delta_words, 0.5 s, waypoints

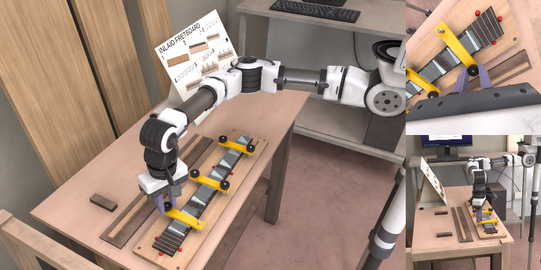R -104 691 594, 0 100 0, -80 0 -61, 23. Base. Camera 753, -1 62 79, 100 2 0

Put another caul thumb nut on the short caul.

R down 1 cw 69 close 23 B500500500
